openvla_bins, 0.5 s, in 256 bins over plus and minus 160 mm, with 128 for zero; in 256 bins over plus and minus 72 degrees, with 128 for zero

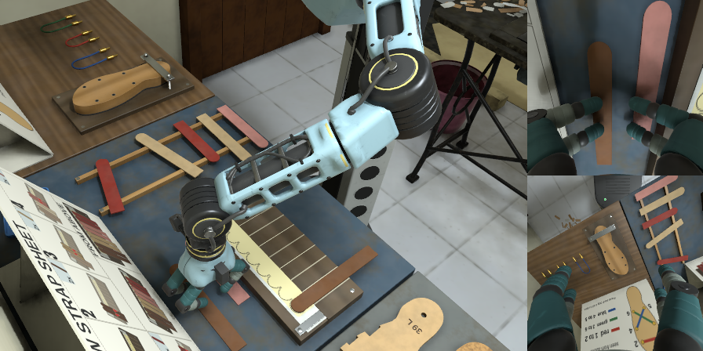R -281 -411 974, -6 69 73, 24 72 -66, 112, tips 19 -66 131, 19 66 131, -19 66 131, -19 -66 131. L -95 199 865, -6 69 72, 77 -43 48, 28, tips 19 23 110, 19 -21 109, -19 -21 110, -19 22 110. Base. Camera 1590, 6 -69 -72

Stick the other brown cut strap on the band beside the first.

128 128 128 128 128 128 255 128 128 128 128 128 128 128 128 128 128 128 128 124 129 125 128 128 128 61 128 127 127 128 128 128 128 128 128 128 127 127 128 128 128
